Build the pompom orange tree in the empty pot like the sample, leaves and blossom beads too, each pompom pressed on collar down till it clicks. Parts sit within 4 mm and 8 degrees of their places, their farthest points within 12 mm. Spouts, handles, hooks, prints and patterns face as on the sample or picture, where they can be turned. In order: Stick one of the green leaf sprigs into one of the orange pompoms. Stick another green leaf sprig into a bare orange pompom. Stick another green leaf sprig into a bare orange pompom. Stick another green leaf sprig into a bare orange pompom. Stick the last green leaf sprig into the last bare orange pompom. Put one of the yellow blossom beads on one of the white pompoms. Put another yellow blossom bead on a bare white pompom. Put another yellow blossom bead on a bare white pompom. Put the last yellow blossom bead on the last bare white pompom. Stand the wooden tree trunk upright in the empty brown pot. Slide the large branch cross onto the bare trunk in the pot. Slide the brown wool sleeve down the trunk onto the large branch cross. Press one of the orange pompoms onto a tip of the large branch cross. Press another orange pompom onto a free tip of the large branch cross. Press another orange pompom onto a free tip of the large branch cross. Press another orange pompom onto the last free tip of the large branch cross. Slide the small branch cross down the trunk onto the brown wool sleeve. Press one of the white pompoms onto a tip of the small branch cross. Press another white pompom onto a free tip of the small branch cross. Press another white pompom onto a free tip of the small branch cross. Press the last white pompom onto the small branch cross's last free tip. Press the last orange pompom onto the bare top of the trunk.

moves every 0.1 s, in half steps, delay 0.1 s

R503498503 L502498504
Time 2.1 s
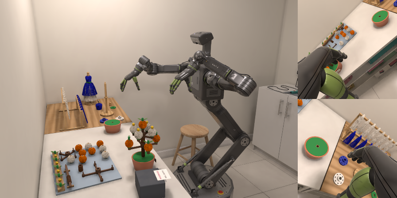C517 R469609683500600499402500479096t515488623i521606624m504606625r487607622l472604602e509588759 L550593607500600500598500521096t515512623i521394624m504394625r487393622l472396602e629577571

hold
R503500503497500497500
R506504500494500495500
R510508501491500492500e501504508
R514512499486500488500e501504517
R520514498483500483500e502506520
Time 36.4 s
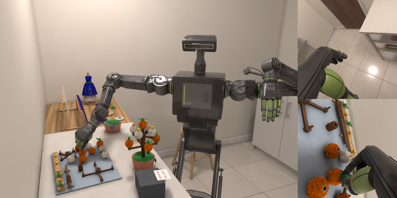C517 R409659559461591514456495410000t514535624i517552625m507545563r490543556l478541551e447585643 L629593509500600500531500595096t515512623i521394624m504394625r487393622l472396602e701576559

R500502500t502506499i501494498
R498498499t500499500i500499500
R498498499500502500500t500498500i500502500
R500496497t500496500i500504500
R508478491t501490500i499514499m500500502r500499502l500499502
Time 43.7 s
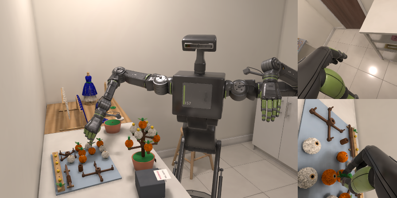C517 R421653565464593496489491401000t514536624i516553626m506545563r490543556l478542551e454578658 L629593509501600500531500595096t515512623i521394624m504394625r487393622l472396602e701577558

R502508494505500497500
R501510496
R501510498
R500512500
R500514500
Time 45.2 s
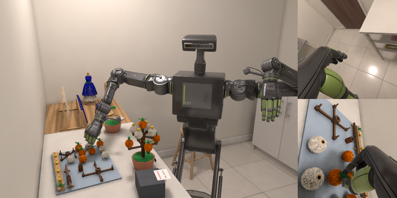C517 R421659565465594498489494401001t513534624i516555626m506545563r490543556l478542551e452580655 L629593509500600500531500595096t515512623i521394624m504394625r487393622l472396602e701577558

R510460479500502500500t501484500i498520499m500498506r500497503l501497503
R499468446499504502500t501491501i499514500m500499505r500499505l500499504
R486486412499506502500t501497500m500499507r500499504l500499503
R477498394500506500500i500500501m500500506l501499506
R474500391500506500500i500499500m500500505r500500502
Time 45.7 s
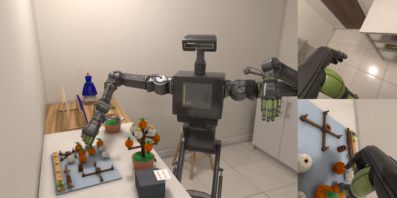C517 R420653551465594498486493401021t515522624i515572625m507544570r490541561l478540555e449583648 L629593509500600500531500595096t515512623i521394624m504394625r487393622l472396602e701577558

R475500394499506502500r500500502
R478498397499508502500m500500502r500500502
R478498397499508502500r500500502
R476498395499506502500r500500502e495524398
R475498397499506502500r500500502
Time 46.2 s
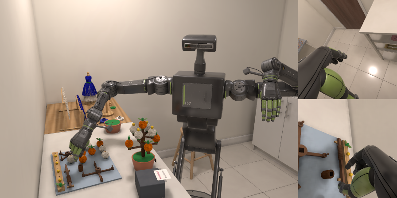C517 R413654523466594500479493402020t515523624i515571625m507544574r490541564l479539559e442593622 L628593509501600500531500595096t515512623i521394624m504394625r487393622l472396602e701577558

R475496397497506503500
R476498398497506503500
R477498401499506502500
R479496417497506500500
R485496437
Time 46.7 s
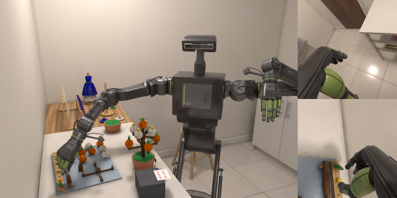C517 R407654495466594502474492404020t515523624i515571625m507544574r490541566l479539559e446598593 L628593509501600500531500595096t515512623i521394624m504394625r487393622l472396602e701576559

R490498468497502503500
hold
R497496503
hold
hold
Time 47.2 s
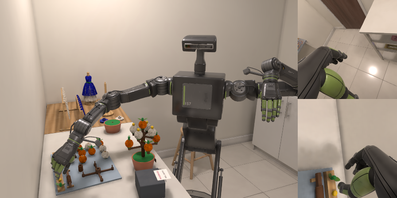C517 R406654489466594501472491404020t515523624i515571625m507544574r490541566l479539559e451599583 L628593509501600500531500595096t515512623i521394624m504394625r487393622l472396602e701576559

hold
hold
R500498503
hold
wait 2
R497514503t500504500i500495500
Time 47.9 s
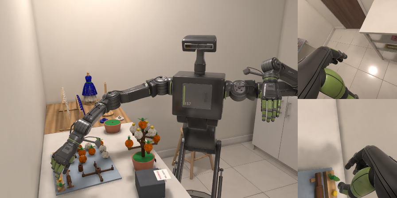C517 R405654489465594501472491404020t515523624i515571625m507544574r490541566l479539559e451599583 L628593509501600500531500595096t515512623i521394624m504394625r487393622l472396602e701576559

R494530500
R493538499503500500500i500495500
R493534499t500503500i500495500
R494530500t500503500i500495500
R496524499t500503500i500495500
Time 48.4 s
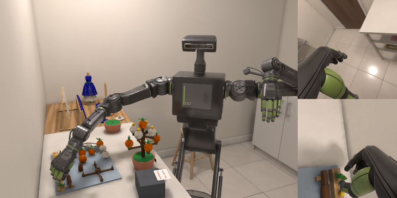C517 R404662489466594502472492404012t515527624i515565626m507544574r490541566l479539559e453602580 L628593509501600500531500595096t515512623i521394624m504394625r487393622l472396602e701576559

R497512500t500503500i500495500
Rt500503500i501495500
R500498503t500504500i501495500
Rt500504500i501495500
Rt500504500i500495500
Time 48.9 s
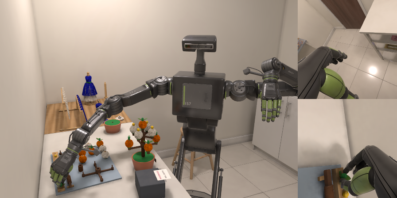C517 R403665488465594502472492404004t515532624i516557626m507544574r490541566l479539559e454604579 L628593509501600500531500595096t515512623i521394624m504394625r487393622l472396602e701576559

Rt500504500i500495500
Rt500501500i500498499
Rt500505498i501493497m500500499
Rt501510497i502488495m500500497r500500497l500500498
Rt501515495i502487494
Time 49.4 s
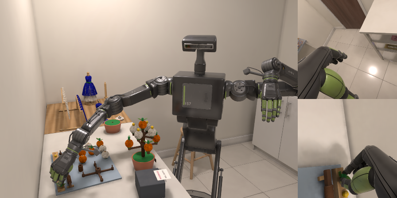C517 R403665488465594502472492404000t515533624i516552626m507544574r490541565l479539559e454604579 L629593509501600500531500595096t515512623i521394624m504394625r487393622l472396602e701576559

Ri502489494m500500497r500500497l501500497
Rt502515495i502490495m500500497r500500497l501501497
R500496503m500500497
R502492501t502512496m500500497r500500497l500500498
R503490500m500500497r500500497l500500498
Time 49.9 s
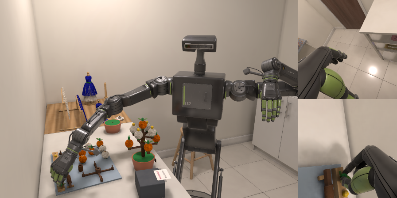C517 R403665488465594502472492404000t515536623i516553625m507544569r490541561l479540555e454604579 L628593509501600500531500595096t515512623i521394624m504394625r487393622l472396602e701576559

R502486501
R502482501i502487495m500500497r500501497l500501498e496486502
R500476503
R500472503m500500497
R500470503m500501498r499501499l500501499
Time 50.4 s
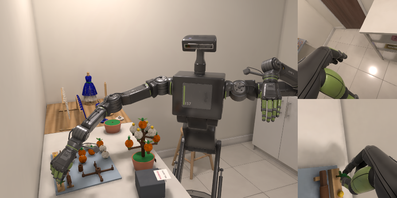C517 R403660488465594502472492404000t515536623i516553625m507544565r490541557l479540552e453601580 L628593509501600500531500595096t515512623i521394624m504394625r487393622l472396602e701576559

R502466510
R505466525
R510476553
R516488582
R520498603
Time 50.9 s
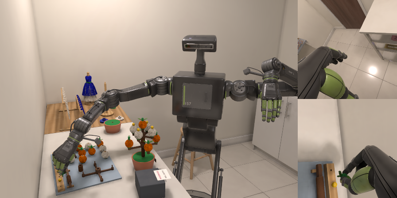C517 R405654496465594502472492404000t515536623i516553625m507545563r490542556l478541551e448598588 L629593509500600500531499595096t515512623i521394624m504394625r487393622l472396602e701576559

R521498608498502499500
R521498605
R521498602
R521498605
R521498605
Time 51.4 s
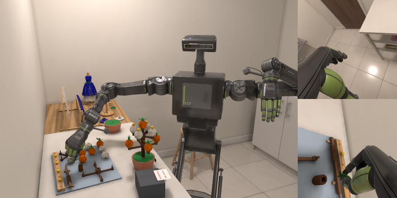C517 R410653524465594501472491405000t515536623i516553625m507545563r490542556l478541551e442594617 L628593509501600500531500595096t515512623i521394624m504394625r487393622l472396602e701576559

R517498594
R514498575
R511500549
R506500521
hold
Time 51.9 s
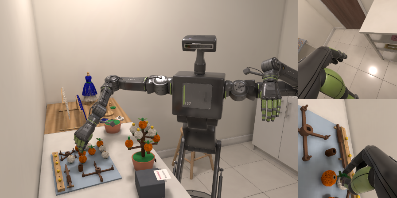C517 R414653544465594501472491405000t515536623i516553625m507545563r490542556l478541551e445587638 L629593509501600500531500595096t515512623i521394624m504394625r487393622l472396602e701576559

hold
hold
R498504499504502498500
R498508499508502497500
R500512497505500497500
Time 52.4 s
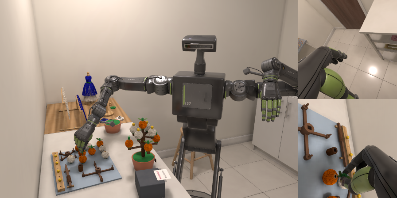C517 R414654544466594504471493405000t515536623i516553625m507545563r490542556l478541551e445588637 L629593509501600500531500595096t515512623i521394624m504394625r487393622l472396602e701576559

R500512497
R500514500
R502514501
R502514501
R500514500
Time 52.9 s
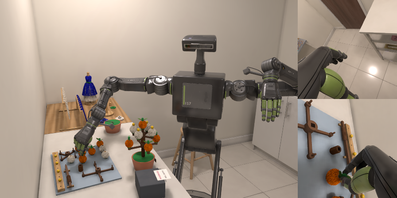C517 R414658543467594505471495404000t515536623i516553625m507545563r490542556l478541551e444589635 L629593509500600500531500595096t515512623i521394624m504394625r487393622l472396602e701576559

R500512500
hold
R502504501
hold
Rt502508498i502490496r500501499
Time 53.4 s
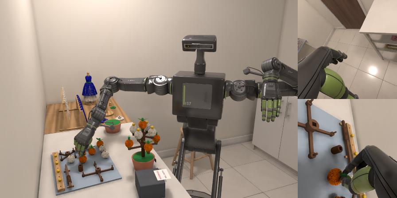C517 R413659543467594505471495404000t515536623i516553625m507545563r490542556l478541551e444589635 L629593509500600500531500595096t515512623i521394624m504394625r487393622l472396602e701576559

R500502500t501503499i501497499r500501500
R500500500t500499500i500501500r500499500
Rt500497500i499503500r500499500
R501496498t500495500i499505500
R507478495t500484500i498519499m500500502r500500503l500499501
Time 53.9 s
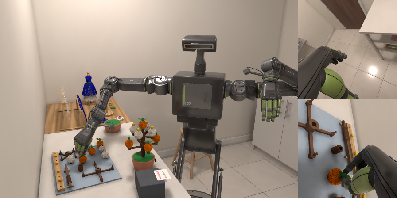C517 R413659543467594505471495404002t514533624i516555625m507545563r490542556l478541551e444589635 L629593509501600500531500595096t515512623i521394624m504394625r487393622l472396602e701576559

R509460487500504500500t501486501m500499507r500499504l500498505
R496464468497514495500t500492501i499512500m500500505r500499508l500499504
R484478447492522488500m500500506
R475490434490528487500m500499505l501500502e489516436
R472492431490530487500t500501500r500500502e491510427
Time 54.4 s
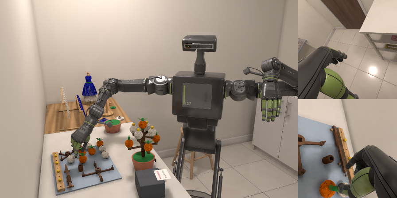C517 R412652535473596505460494409023t515520625i515573625m507544570r490540564l478540556e443590630 L629593509501600500531500595096t515512623i521394624m504394625r487393622l472396602e701576559

R470490430490528487500m499500502e496510425
R472492434490528487500m499500501r500500501l500500502e500516426
R472492434490528487500
R472492434490528487500m500500501l500500502
R472492434490530487500
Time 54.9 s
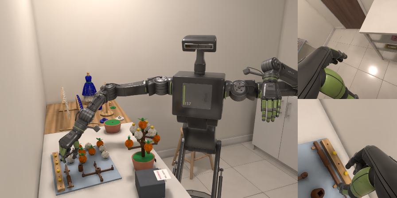C517 R405651516488599502436494424022t515521625i515573625m506543574r490540566l478539558e443594610 L628593509501600500531500595096t515512623i521394624m504394625r487393622l472396602e701576559

R474492438489528488500
R479494448492522491500
R484494463495516493500
R492494482497510497500
R498496496497504500500
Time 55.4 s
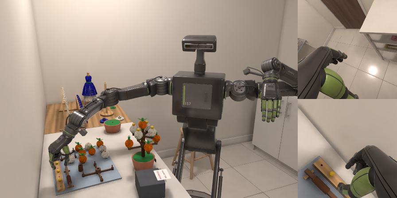C517 R399650502498600497421497439022t515521625i515573625m506543574r490540566l478539559e447597591 L628593509501600500531500595096t515512623i521394624m504394625r487393622l472396602e701576559

hold
R500498503
hold
hold
Rt500499500i500501500m500500501
Rt500492501i501509501m500501509
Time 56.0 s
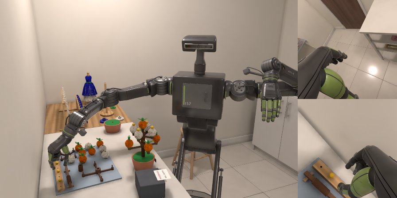C517 R399650502498600496420496439022t515521625i515573625m506543574r490540566l478539559e447597590 L628593509501600500531500595096t515512623i521394624m504394625r487393622l472396602e701576559

Rt500480502i503520502m499515535
Rt501473499i506527499m499537547
Rt501475497m500554539
Ri506513497m501545517
Rm501527502
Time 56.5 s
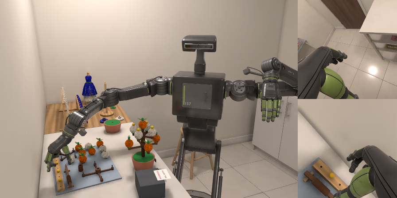C517 R399650502498600496421496439077t515495625i520599626m505576622r490540566l478539559e447597590 L628593509501600500531500595096t515512623i521394624m504394625r487393622l472396602e701576559

Rm501514499
hold
R500502500t500511501i500485501m500487500
R500510497m500487500
R501516496t499514501i500487500m500488500
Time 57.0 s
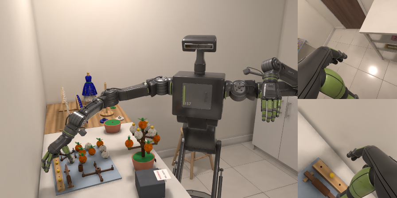C517 R399651502498600496420496439096t516490624i524602625m506603625r490540566l478539559e447597590 L628593509501600500531500595096t515512623i521394624m504394625r487393622l472396602e701576559

R501518496t499512500i500489500m500488500
R500518497t500512500i500488500m500488500
R500518497t500512500i500488500m500488500
R500518497t500511500i500488500m500488500
R501518496t500510500i500488500m500488500
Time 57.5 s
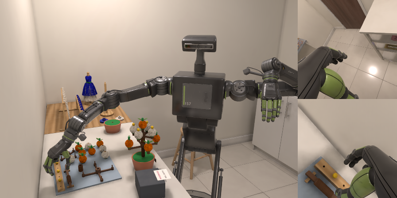C517 R399656500498600496421496439055t515511624i523579625m506581625r490540566l478539559e449599587 L628593509501600500531500595096t515512623i521394624m504394625r487393622l472396602e701576559

R502518494t500510500i500488500m500488500
R503518497498500499500t500510500i500495500m500495500
R503522497t500510500i500496500m500495500
R501528496t500501500i500497500m500498500
R501524496t501505498i500494499m500494499r500500498l501500499
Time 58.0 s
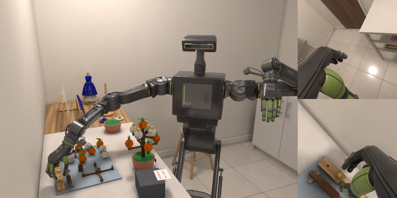C517 R399662499499600496420496439026t515526625i524566626m506567625r490540566l478539559e450602585 L628593509501600500531500595096t515512623i521394624m504394625r487393622l472396602e701576559

R501510498t500502500i500499500m500499500r500499500l501500500
Rt500507498i500498499m500498499r500500499l500500499
Rt500499500i500501500m500500501r500500501l500500501
Rt500503499i500499499m500497499r500501500l500499500
Rt500499500i500501500m500501500r500500501l500500501
Rt500502501i500497501m500496500
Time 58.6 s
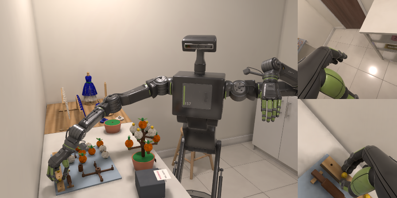C517 R399665498499600496421496439016t515531623i523562624m506562624r490540565l479539559e451604583 L628593509501600500531500595096t515512623i521394624m504394625r487393622l472396602e701576559

Ri500498501
Rt500502501i500496501
Rt500504500i500494500m500495500
Rt500504500i500494500
Rt500504500i500493499m500495500
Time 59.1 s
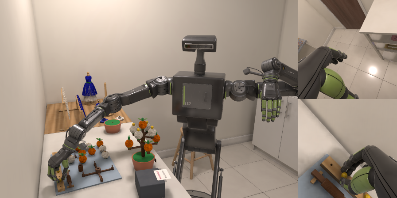C517 R399665498499600496421496439009t515534624i524557626m506557625r490540566l478539560e451604583 L628593509501600500531500595096t515512623i521394624m504394625r487393622l472396602e701576559

Rt500501500i500498499m500499500
Rt500506498i499497498m500498498r500500499l501500499
Rt501510496i499496498m500496497r500500497l501500497
Rt501512496i499495498
Rr500500497
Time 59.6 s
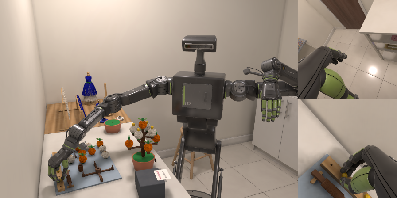C517 R399665498499600496421496439005t515535624i524555625m506556625r490540564l479539558e451604583 L628593509501600500531500595096t515512623i521394624m504394625r487393622l472396602e701576559

Ri498494498m499495498r500500497l501500498
Rl501500498
Rr500500497l500500498
R500496503m500495498r500500497l500500498
R500494503
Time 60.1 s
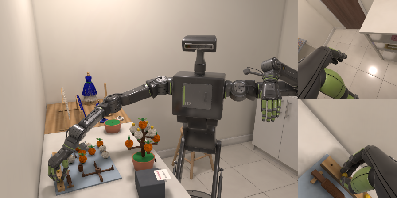C517 R399665498499600496421496439005t515536624i524555625m505556625r490540560l479539555e451604583 L628593509501600500531500595096t515512623i521394624m504394625r487393622l472396602e701576559

R500492503r500501497l500501498
R500488503
R502484501
R500478500r500501499l500501499
R499474502
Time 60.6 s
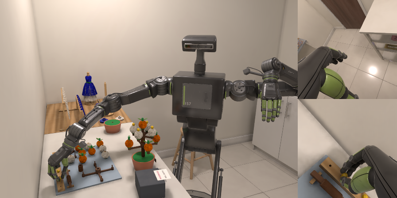C517 R399663498499600496420496439005t515536624i524555625m506556625r490541557l479540552e451603584 L628593509501600500531500595096t515512623i521394624m504394625r487393622l472396602e701576559

R500470503
R503468505r499501499l500501499e492480509
R513466516500496500500
R525470535500492500500
R543482560500490500500
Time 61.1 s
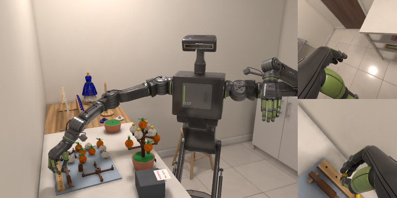C517 R401655500498600496422496438005t515536624i524555625m506556625r490542556l478542551e449599587 L628593509501600500531499595096t515512623i521394624m504394625r487393622l472396602e701577558

R560490580500490500500
R567496591498488499500
R567496591500488497500
R568498590501488498500
R569498588501488498500
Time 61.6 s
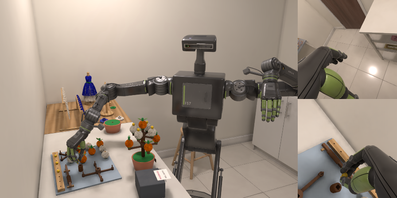C517 R418653524498600495429495430005t515536624i524555625m506556625r490542556l478542551e442594619 L628593509501600500531500595096t515512623i521394624m504394625r487393622l472396602e701577558

R568498590501488498500
R567498588501488498500
R567498588501488498500
R565498587501488498500
R555500574501488498500
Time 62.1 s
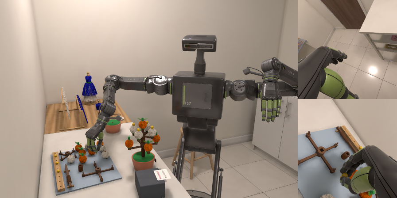C517 R436653548498600495437495422005t515536624i524555625m506556625r490542556l478542551e446585643 L629593509501600500531500595096t515512623i521394624m504394625r487393622l472396602e701577558

R543500555501492498500e520480551
R523500528
hold
R500500500501498498500
R498500499
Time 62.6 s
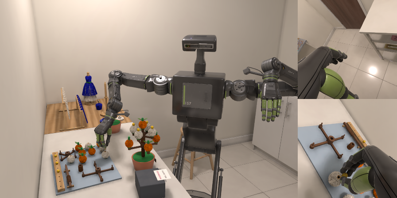C517 R442653555499600495440496420005t515536624i524555625m506556625r490542556l478542551e449582649 L629593509500600500531500595096t515512623i521394624m504394625r487393622l472396602e701576558

hold
hold
hold
R500508497500500503500
R501516496498500506500
R501516496
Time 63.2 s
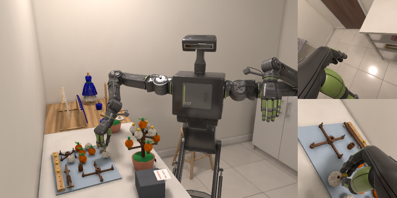C517 R442654555498600496441496420005t515536624i524555625m506556625r490542556l478542551e449582649 L629593509501600500531500595096t515512623i521394624m504394625r487393622l472396602e701576558

R501514498
R500514500
R500512500
R500514500
R500516500
